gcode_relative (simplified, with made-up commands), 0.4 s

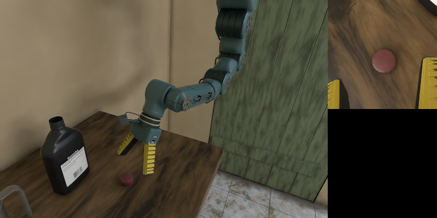R 496 86 935, 49 8 -87, 17 -99 0, 92. Base. Camera 702 519 1389, -52 -70 -48, -81 59 1

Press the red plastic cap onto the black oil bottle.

G91 G1 X1.3 Y0.3 Z-1.3 A0.1 B0.0 C0.0 S57.8
